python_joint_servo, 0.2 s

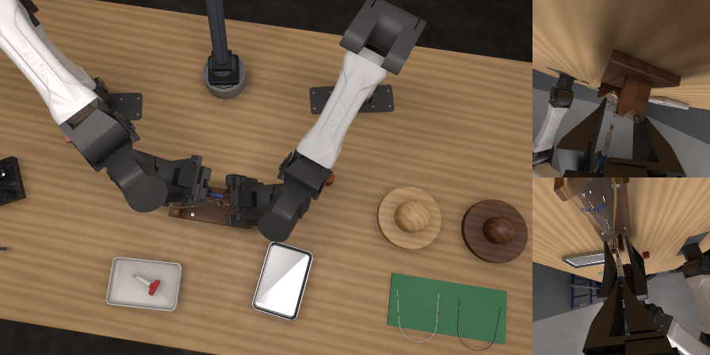R joints 38 -8 115 33 61 -29, 302 -30 147, 15 73 -67, -98 20 1, 5. L joints 33 6 129 5 41 -37, 310 9 53, -5 -86 -51, 100 -1 -9, 46. Camera 440 78 914, -21 1 -98, 4 100 0
right.servo_j([0.665, -0.135, 2.010, 0.568, 1.068, -0.508])
right.gripper.move(0.005)
left.servo_j([0.567, 0.110, 2.255, 0.089, 0.716, -0.639])
left.gripper.move(0.046)

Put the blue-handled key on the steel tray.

right.servo_j([0.665, -0.135, 1.997, 0.595, 1.069, -0.534])
right.gripper.move(0.000)
left.servo_j([0.580, -0.001, 2.294, 0.090, 0.863, -0.471])
